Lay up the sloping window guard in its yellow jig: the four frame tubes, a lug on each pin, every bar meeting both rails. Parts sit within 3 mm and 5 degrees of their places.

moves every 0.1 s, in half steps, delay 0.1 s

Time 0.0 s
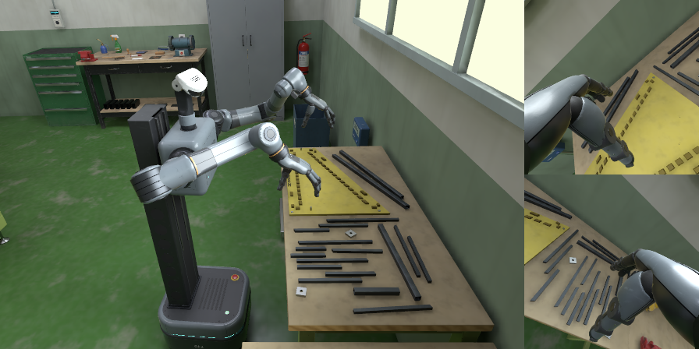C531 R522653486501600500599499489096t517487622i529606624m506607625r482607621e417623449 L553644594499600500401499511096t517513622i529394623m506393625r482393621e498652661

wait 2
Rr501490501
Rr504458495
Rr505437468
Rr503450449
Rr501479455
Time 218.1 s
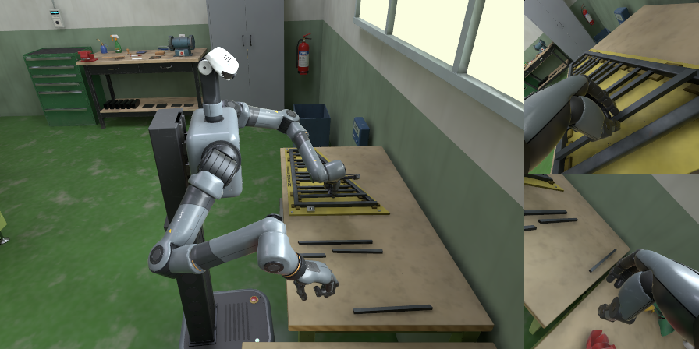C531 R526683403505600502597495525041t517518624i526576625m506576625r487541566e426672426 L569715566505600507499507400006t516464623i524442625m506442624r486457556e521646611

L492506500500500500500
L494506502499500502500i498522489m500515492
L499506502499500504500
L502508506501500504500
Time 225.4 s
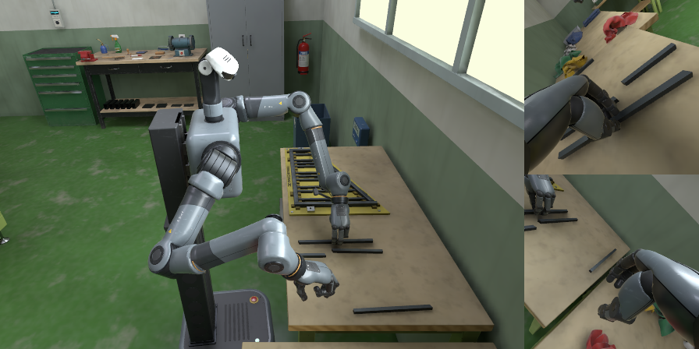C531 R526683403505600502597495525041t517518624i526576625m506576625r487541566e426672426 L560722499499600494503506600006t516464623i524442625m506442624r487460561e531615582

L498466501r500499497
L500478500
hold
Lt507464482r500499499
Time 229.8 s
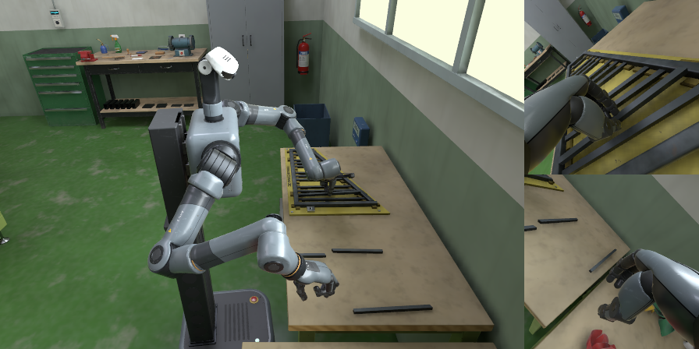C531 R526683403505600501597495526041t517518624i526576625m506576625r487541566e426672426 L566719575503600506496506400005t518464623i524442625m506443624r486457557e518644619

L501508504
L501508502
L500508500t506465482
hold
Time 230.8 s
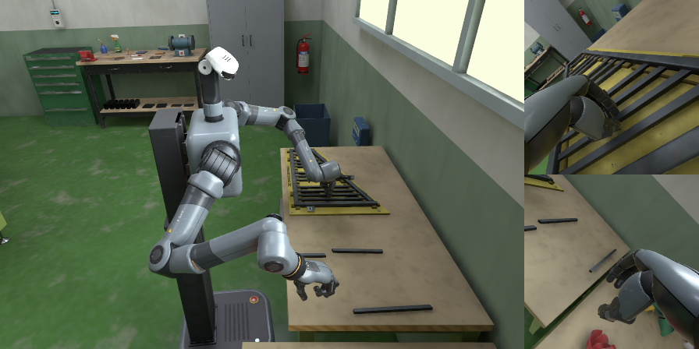C531 R526683403505600501597495526041t517518624i526576625m506576625r487541566e426672426 L567721576502600506495506400005t517464623i524442625m506443624r486457557e518645618

hold
L498500499t503481493i499511496m500509496
Lt500501500i500501500m500501500
Li500499500m500499500
L499494498t500501500i500499500m500499500
L499482498t500501499i500498499m500498499
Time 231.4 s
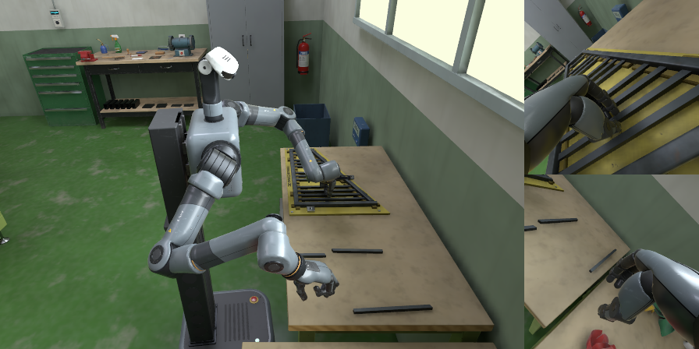C531 R526683403505600501597495526041t517518624i526576625m506576625r487541566e426671426 L566721576502600506496506400009t517467623i525441625m506441625r486457557e518645618

L499466498500502500500t500502499i500498499m500498499e503480505
L498454494501508502500t500505500i500495500m500495500r500501504e504468509
L498448486500516500500m500496500r500501505
L499460463500536500500t500502501i500498500r500501505
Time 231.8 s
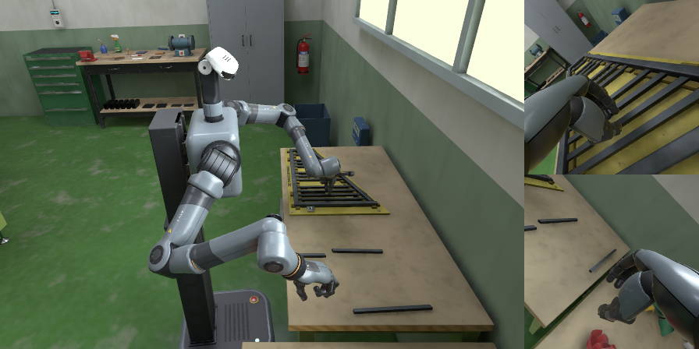C531 R526683403505600502597495525041t517518624i526576625m506576625r487541566e426672426 L566713574502600506491506401017t517470623i525437625m506437624r487458559e519640620

L499476442502558499500r500501505
L499490426502576499500r500501504
L500498413500586500500r500501504e511474489
L499500409500590500500e510472491
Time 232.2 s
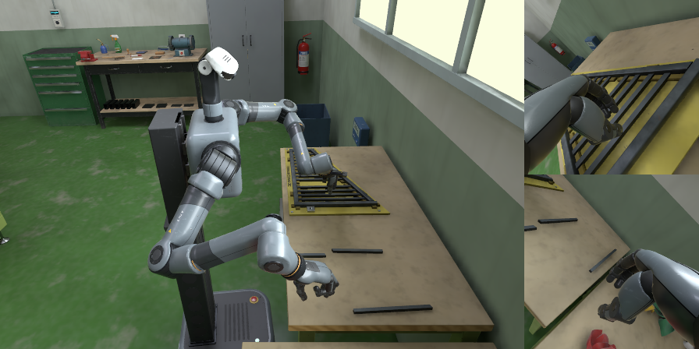C531 R526683403505600502597495525041t517518624i526576625m506576625r487541566e426672426 L566708561505600505447507415019t517471624i525436625m506435624r487459565e521635618

L499498409500592500500e507476494
L499498409499592498500e504476499
L499500409499592498500e503480497
L499500411500592500500e502482499
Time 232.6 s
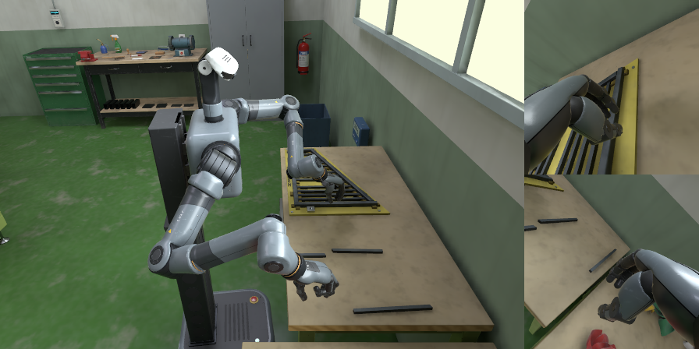C531 R526683403505600501597495525041t517518624i526576625m506576625r487541566e426672426 L566708541507600501405507468019t517471624i525436625m506435624r487460567e522630616

L499500411498592501500e503478497
L501500411498594501500e508480490
Re500500500 L501498409498594501500e511476479
L501498409498592501500e518472466
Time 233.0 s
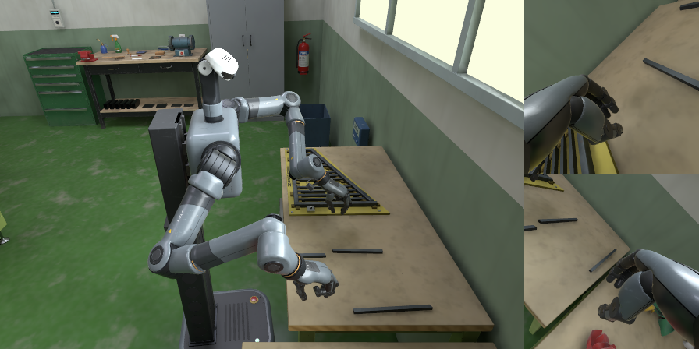C531 R525683403505600501597495525041t517518624i526576625m506576625r487541566e426672426 L566709521506600498407506537019t517471624i525436625m506435624r487460567e524625613

L501498409498592501500e522458442
L501502409498592501500e526442410
L500500407498592501500
L501500411498586501500
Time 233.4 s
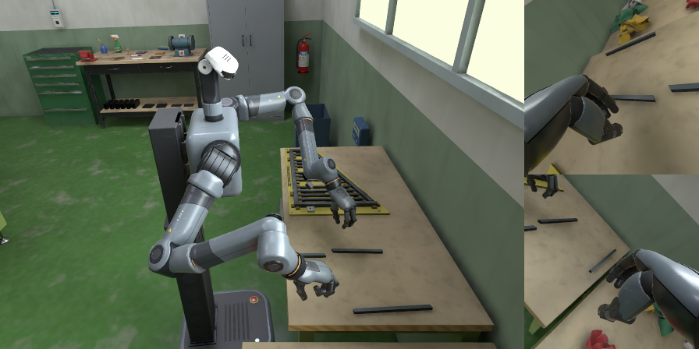C531 R526683403505600501597495526041t517518624i526576625m506576625r487541566e426671426 L566709502502600495452506588019t517471624i525436625m506435624r487460567e530612593

L506496420498576499500e488444329
L506496443500558500500e486494384
L501500465500538500500e493520442
L500502485500518500500e500520475
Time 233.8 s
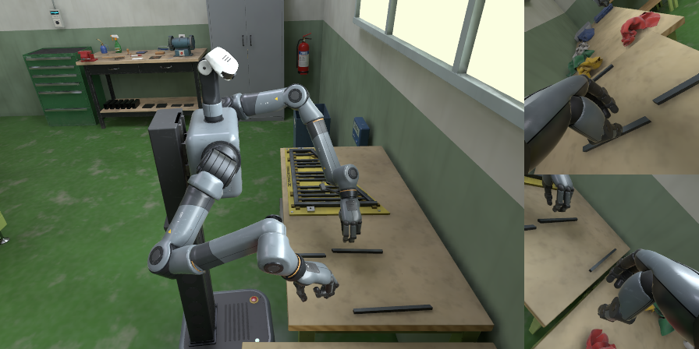C531 R525683402505600502597495525041t517518624i526576625m506576625r487541566e426672426 L567709486499600494502506600019t517471624i525436625m506435624r487460567e528607566

L499502498500506500500e503514497
hold
L499500498
hold
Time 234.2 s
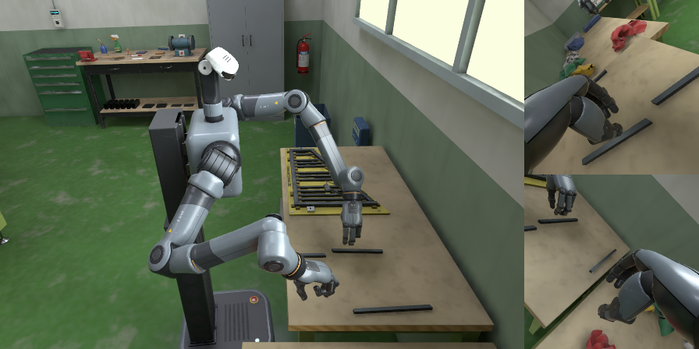C531 R526683403505600501597495526041t517518624i526576625m506576625r487541566e426672426 L567709485499600494507506600019t517471624i525436625m506435624r487460567e528608566

hold
B501500499
B509500500
B521500501
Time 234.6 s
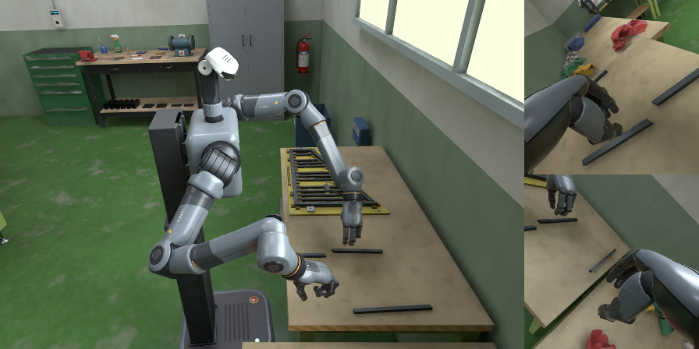C531 R525683403505600501597494525041t517518624i526576625m506576625r487541566e427672426 L567709485499600494507506600019t517471624i525436625m506435624r487460567e530608566

B529500505
B525501511
B513501511
hold
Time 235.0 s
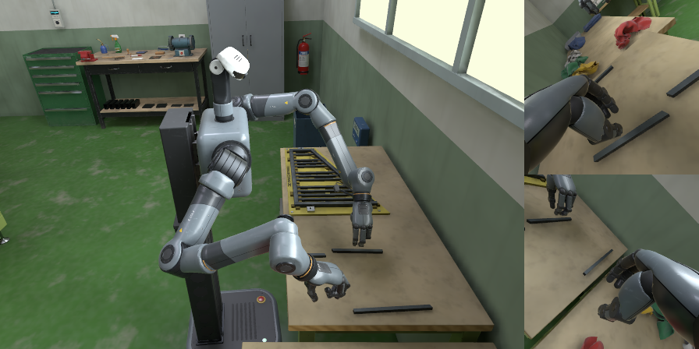C531 R537684403505600502597495525041t517518624i526576625m506576625r487541566e437672427 L579710485499600494507506600019t517471624i525436625m506435624r487460567e539608567

hold
hold
hold
hold
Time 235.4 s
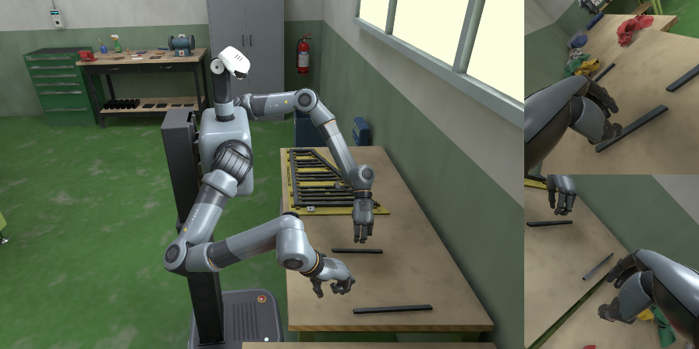C531 R536683404506600502596494526041t517518624i526576625m506576625r487541566e437672427 L576709486500600494506506600019t517471624i525436625m506435624r487460567e539608567

hold
hold
hold
hold
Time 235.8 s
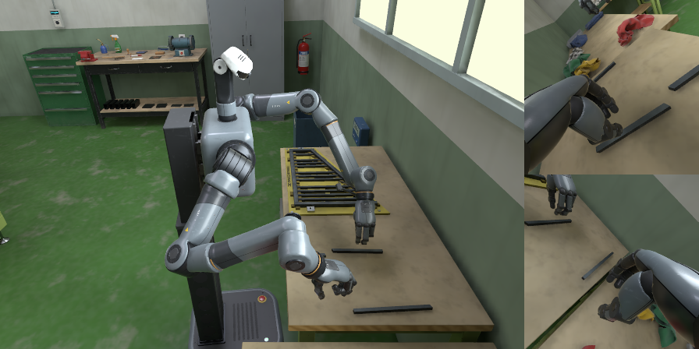C531 R537683404505600502596495526041t517518624i526576625m506576625r487541566e437672427 L578710486499600494507506600019t517471624i525436625m506435624r487460567e539608567

L502512499 B500500500
L504526501
L503534503e507536511
L499536502e509544510
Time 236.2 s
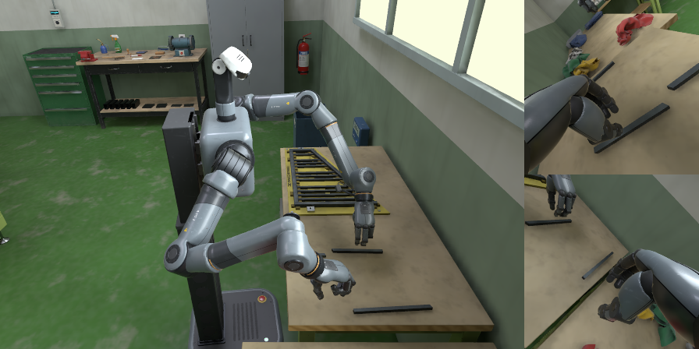C531 R537683404505600502597495526041t517518624i526576625m506576625r487541566e437672427 L578713486499600494507506600019t517471624i525436625m506435624r487460567e540613568

L501538502e506546509
L500540500e504546509
L500534500e504540507
L500526500e500530506
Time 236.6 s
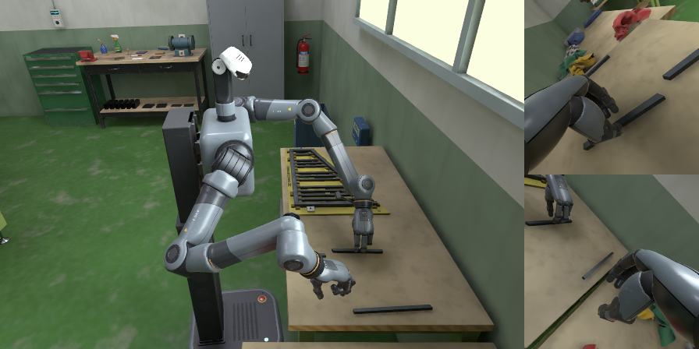C531 R536683404505600502597495526041t517518624i526576625m506576625r487541566e437672427 L578720486499600494507506600019t517471624i525436625m506435624r487460567e540620569

L500516500
hold
hold
hold
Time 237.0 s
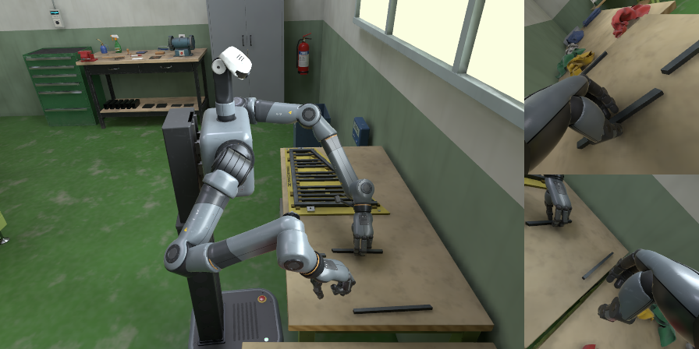C531 R536683404505600501596494526041t517518624i526576625m506576625r487541566e437672427 L578723486499600494507506600019t517471624i525436625m506435624r487460567e540624569

Lt500497500i500502500m500502500
L501506502t500495500i500505500m500504500
Lt500495500
Lt500494500i500505500m500504501
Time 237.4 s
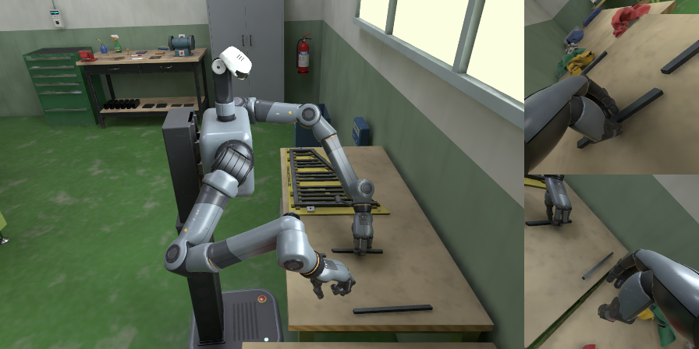C531 R536683404505600501596494526041t517518624i526576625m506576625r487541566e437672427 L578723487499600494507506600013t517469624i525439625m506439624r487460567e540624569

Lt500494500i500501500m500504501
Lt500493500m500505500
Lt500496499i500502500m500501499
Lt501483494i499509497m500507496r500500499
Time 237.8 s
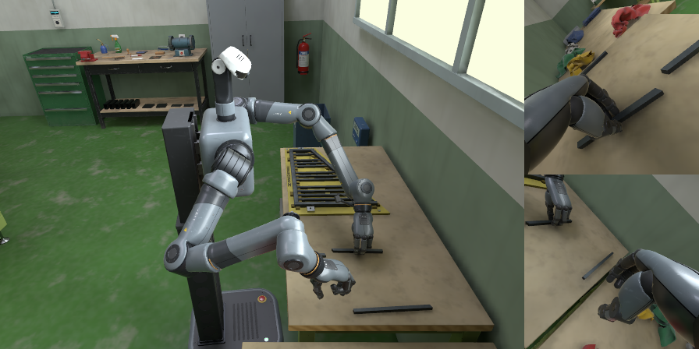C531 R536683404505600501596494526041t517518624i526576625m506576625r487541566e437672427 L578723487499600494507506600010t517467625i525440625m506441625r487460567e540624569

L499502498t503470486i499515494m500514492r500500497e502508506
L499496498t505461480i498519492m500519490e502504508
L500480500t506463480r500500497e503488510
L500466500t506464481i498520491r500500497
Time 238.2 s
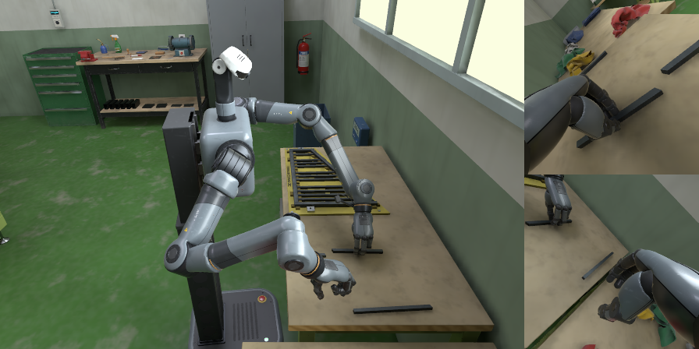C531 R537683404505600502597495526041t517518624i526576625m506576625r487541566e437672427 L578722486499600494507506600006t516464623i525442625m506442624r487459564e541624571

L498460501r500500497
L498466501r500500497
L500478500
L500492500r500499497
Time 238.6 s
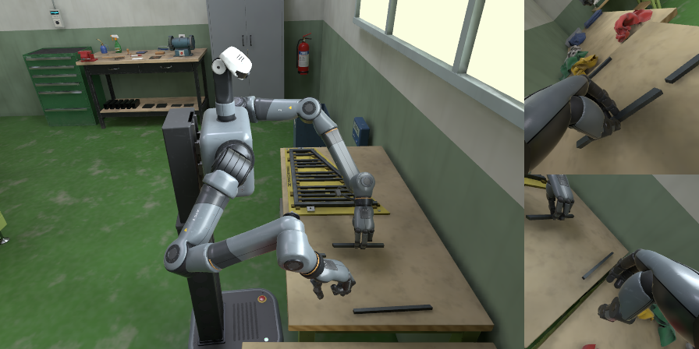C531 R536683404505600502597495526041t517518624i526576625m506576625r487541566e437672427 L578716486499600494507506600005t516464623i525442625m506442625r487459560e541618572

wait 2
Lr500499498
hold
L499500502
hold
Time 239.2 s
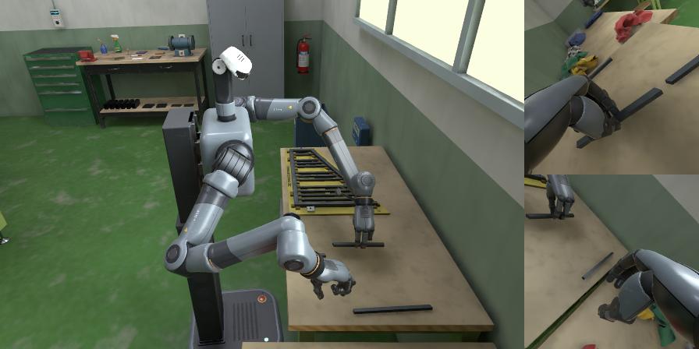C531 R537683404505600502597495526041t517518624i526576625m506576625r487541566e437672427 L578716486499600494507506600005t516464623i525442625m506442625r486458556e541618572

L501498502
hold
hold
hold
L500490506500496500500
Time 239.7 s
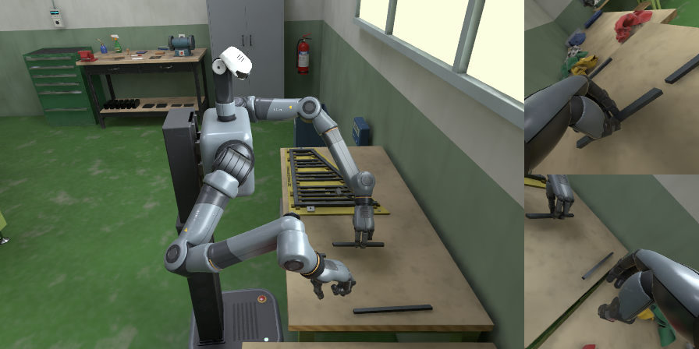C531 R537683404505600502597495526041t517518624i526576625m506576625r487541566e437672427 L578716487499600494507506600005t516464623i525442625m506442625r486458556e541618572

L498480517500490500500
L494472541500474500500
L489468567500458500500
L486474595500444500500
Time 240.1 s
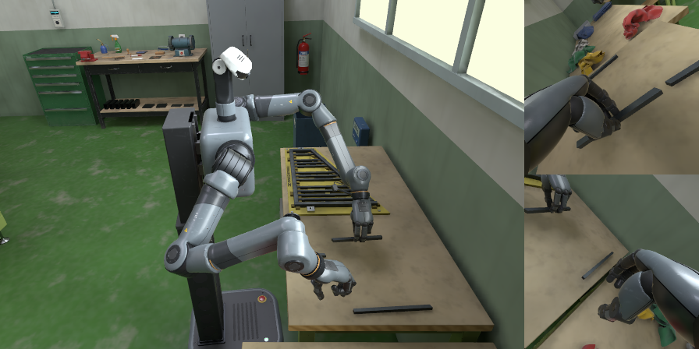C531 R537683403505600502597495526041t517518624i526576625m506576625r487541566e437672427 L577711495500600494488506599005t516464623i525442625m506442625r486458556e541610583

L482484612500432500500
L481494623500426500500
L481498625500424500500
L483500622500424500500e455520611
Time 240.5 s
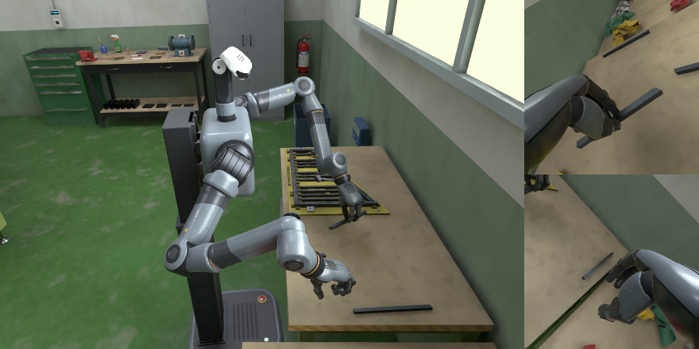C531 R537683404505600502596495526041t517518624i526576625m506576625r487541566e437672427 L573708521504600495438506578005t516464623i525442625m506442625r486458556e534610613

L482500621500424500500e452514591
L482502621500424500500e453510572
L483502622500424500500e452508562
L485502622500424500500e454506553
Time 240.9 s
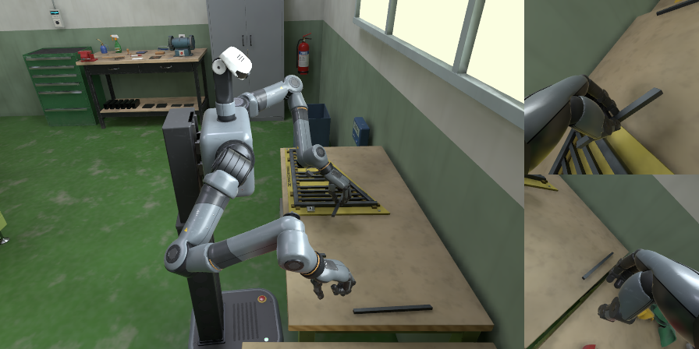C531 R537683404505600502596495526041t517518624i526576625m506576625r487541566e437672427 L569708547506600497405507532005t516464623i525442625m506442625r486458556e523613631

L483504624500424500500e455506547
L483504622500424500500e457506540
L485502622500422500500t507465482e459506534
L485502622500422500500e461498531
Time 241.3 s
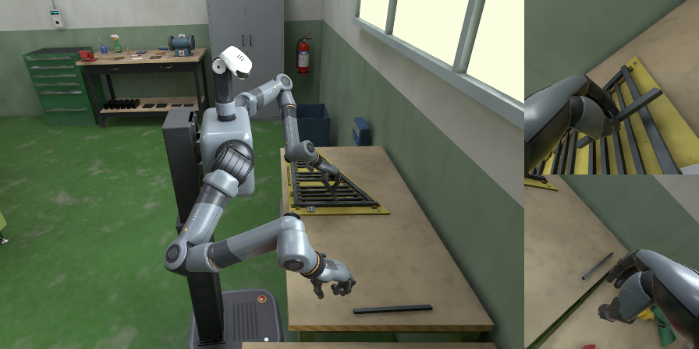C531 R537683404505600502597495526041t517518624i526576625m506576625r487541566e437672427 L566708574508600500404508475005t517464623i525442625m506442625r486458556e513614641

L483502624501424502500e460496527
L485502624501424502500e461496525
L486504626500422500500e462498522
L485502624500422500500e467494517
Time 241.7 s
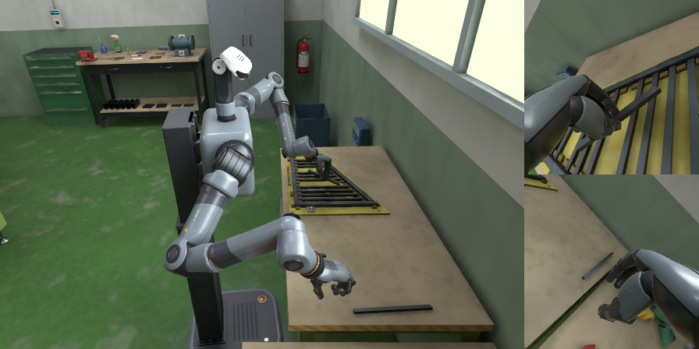C531 R537683404505600502597495526041t517518624i526576625m506576625r487541566e437672427 L562708601506600503433507426005t518464624i525442625m506442624r486458556e503613647

L485502624500422500500e469494514
L487506615498428501500e474494511
L488510604498436501500e481496507
L492516579500450500500
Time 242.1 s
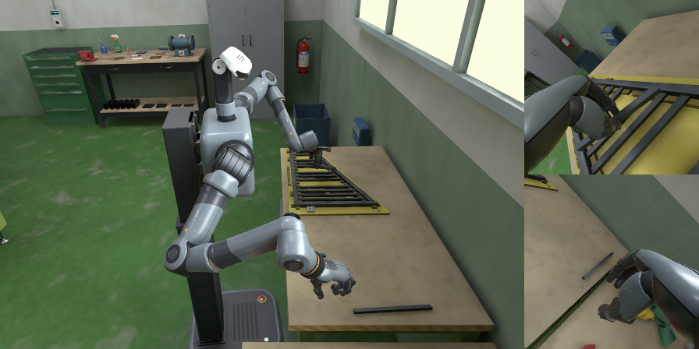C531 R537683404505600501596495526041t517518624i526576625m506576625r487541566e437672427 L558709626504600505480506402005t518464624i525442625m506442624r486458556e497611650

L495518553500466500500
L498516525500484500500
L500510508
hold
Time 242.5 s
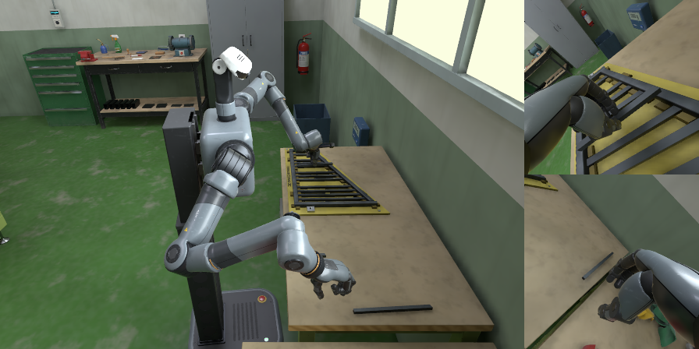C531 R537683404505600501597495526041t517518624i526576625m506576625r487541566e437672427 L557713633503600505496505400005t518464624i525442625m506443624r486458556e497613650

L500500500
hold
hold
L498504501502504499500
L496508501502508499500i498521490
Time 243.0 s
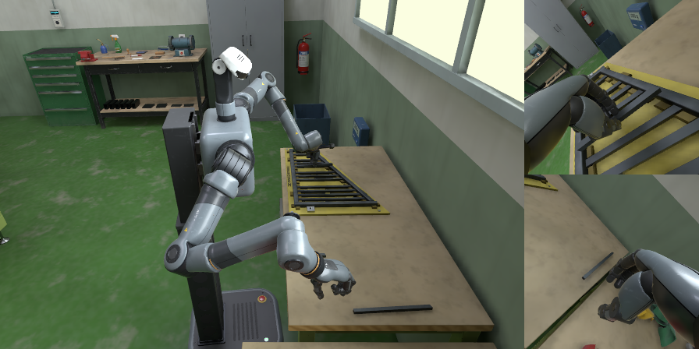C531 R537683404505600501597495526041t517518624i526576625m506576625r487541566e437672427 L557714633503600506495506400005t518464624i525442625m506443624r486458556e497613650

L496510501501508498500
L496510501499504496500
L494508500499500498500
L492506500
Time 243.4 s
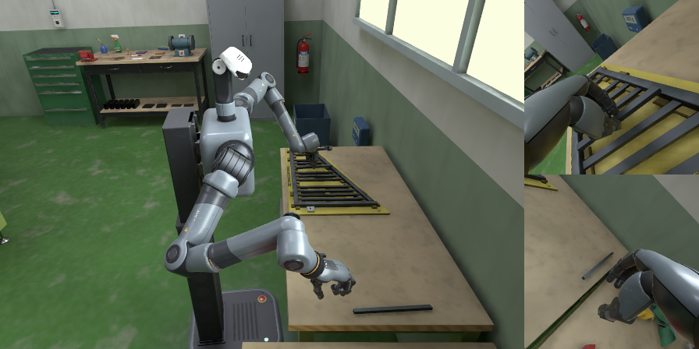C531 R537683404505600501597495526041t517518624i526576625m506576625r487541566e437672427 L556716634505600506491507401005t518464624i525442625m506443624r486458556e496614650

L496508501501500504500
L499508502500500506500
L502508506500500506500
L503508510
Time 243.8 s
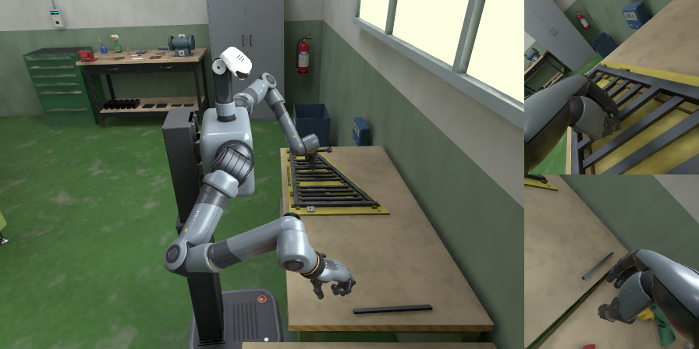C531 R537683404505600501597495526041t517518624i526576625m506576625r487541566e437672427 L556718634502600506491506401005t518464624i525442625m506443624r486458556e497615650

L502510508
L499510504
L498508501
L500506500
